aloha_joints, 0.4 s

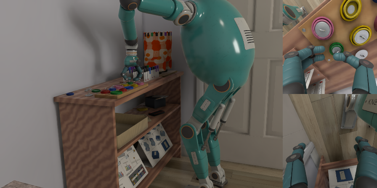R joints 12 6 -17 35 4 -24 -74, 107 -233 265, 0 1 -100, -3 100 1, 126, tips 0 -75 146, 12 74 147, -12 74 147. L joints 68 102 -82 135 -111 55 125, 303 365 749, 2 1 -100, 40 92 2, 18, tips 0 16 121, 12 -19 131, -12 -20 131. Torso joints 417. Base. Camera -677 1561 995, 60 -78 -20, -80 -60 -3
[1.183, 1.786, -1.429, 2.361, -1.938, 0.959, 2.173, 0.15, 0.000, 0.016, 0.121, 0.012, -0.019, 0.131, -0.012, -0.020, 0.131, 0.205, 0.100, -0.304, 0.618, 0.071, -0.415, -1.290, 1.00, 0.000, -0.075, 0.146, 0.012, 0.074, 0.147, -0.012, 0.074, 0.147, 0.417, 0.000, 0.000, 0.000]

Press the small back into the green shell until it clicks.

[1.205, 1.838, -1.402, 2.391, -1.852, 0.971, 2.125, 0.22, 0.000, 0.026, 0.137, 0.012, -0.019, 0.131, -0.012, -0.020, 0.131, 0.202, 0.101, -0.303, 0.630, 0.070, -0.420, -1.289, 1.00, 0.000, -0.075, 0.146, 0.012, 0.074, 0.147, -0.012, 0.074, 0.147, 0.416, 0.000, 0.000, 0.001]
